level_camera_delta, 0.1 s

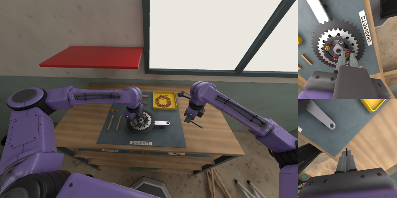R 217 475 301, 0 100 0, 64 0 77, 4. L -75 511 314, 0 100 0, -61 1 -79, 16. Base. Head 13 46. Camera 599, 0 72 70, 100 0 0

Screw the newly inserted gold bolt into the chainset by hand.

R500500500500500500496 L500500500499427500500 B500500500 E500500
